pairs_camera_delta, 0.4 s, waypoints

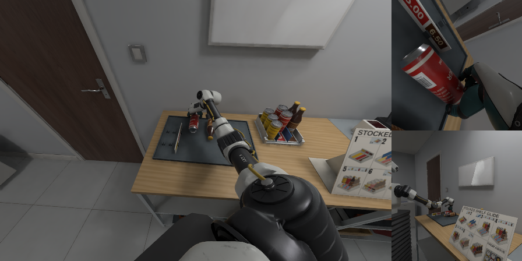R -7 -92 892, 2 40 91, -100 -8 5, 34, tips 15 12 124, 15 79 125, 6 44 69, -10 40 62, -21 40 56. Base. Head -40 43. Camera 602, 2 -71 -70

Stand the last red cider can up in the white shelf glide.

position x=+0 y=-45 z=-53 rotation rx=+0.2 ry=+0.0 rz=+0.1 grip=-15 thumb thumb_x=+1 thumb_y=+17 thumb_z=-2 index index_x=+1 index_y=-17 index_z=-2 middle middle_x=+0 middle_y=+0 middle_z=-4 ring ring_x=+0 ring_y=+0 ring_z=-3 little little_x=+0 little_y=+0 little_z=-2 | base forward=+0 left=+0 turn_left=+0.0 | head pan=+0.1 tilt=+0.0
